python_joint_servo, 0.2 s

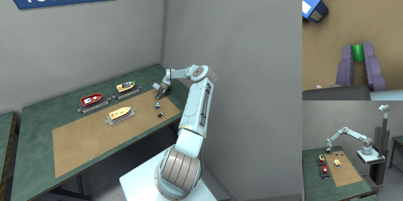R joints 57 72 45 76 -40 80 -156, 554 -235 18, -11 58 -81, 92 37 15, 14. Torso joints 527. Base. Camera 8 145 714, 58 -34 -74, -50 -86 0
arm.servo_j([0.999, 1.249, 0.793, 1.333, -0.693, 1.396, -2.730])
arm.gripper.move(0.014)
torso.move(0.527)
base.move(0.000, 0.000, 0.000)

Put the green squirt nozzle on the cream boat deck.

arm.servo_j([0.998, 1.208, 0.796, 1.353, -0.685, 1.406, -2.707])
arm.gripper.move(0.000)
